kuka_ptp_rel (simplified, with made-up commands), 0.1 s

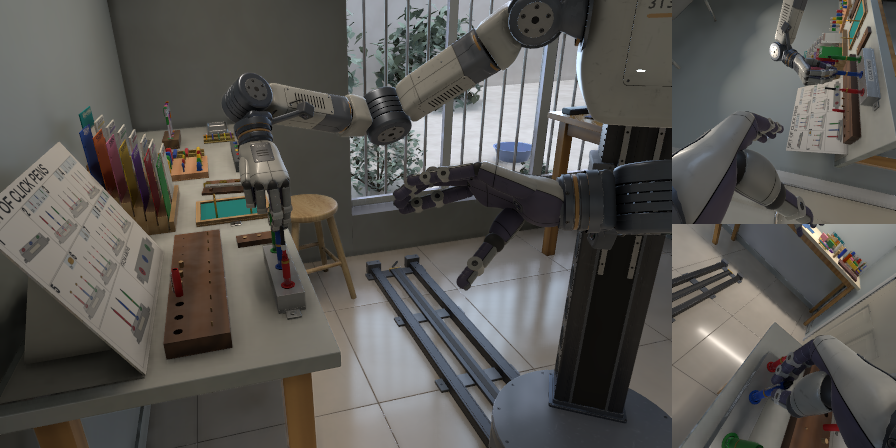R joints -8 54 38 80 83 -92 -66, 384 -604 124, 0 0 -100, 76 65 0, 3, tips 15 38 125, 24 54 125, 6 58 126, -10 40 60, -21 40 54. L joints 53 -6 -61 63 108 -32 -110, 563 -299 208, 48 -71 -52, 51 71 -49, 96, tips 15 12 123, 21 -106 124, 4 -106 125, -13 -107 122, -28 -104 102. Torso joints 717. Base. Camera 1085 -207 453, -85 -35 -39, -36 93 -4

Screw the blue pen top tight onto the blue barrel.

R: PTP_REL {A1 -1.87, A2 -2.80, A3 1.97, A4 5.18, A5 -6.02, A6 3.35, A7 11.35}
R: GRIP(0.0)
R: SET_thumb({thumb_x -0.5, thumb_y 2.2, thumb_z -1.4})
R: SET_little({little_x 0.2, little_y 0.5, little_z -1.1})
L: PTP_REL {A1 0.01, A2 0.02, A3 -0.05, A4 0.07, A5 -0.05, A6 0.06, A7 0.08}
